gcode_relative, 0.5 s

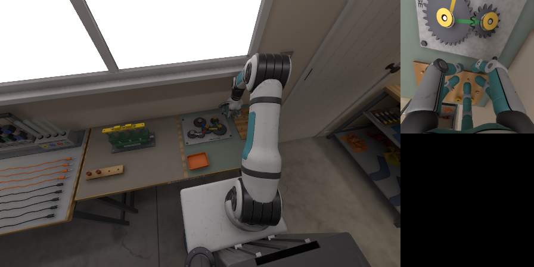R 632 -173 78, 2 0 -100, 75 -67 1, 35, tips 0 -25 146, 24 -8 147, 15 21 147, -15 21 147, -24 -8 147. Base. Head -12 56. Camera 13 171 854, 54 -12 -83, -21 -98 0

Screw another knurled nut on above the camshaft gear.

G91 G1 X19.0 Y-79.6 Z-0.6 A-4.3 B-2.9 C45.6 S34.6
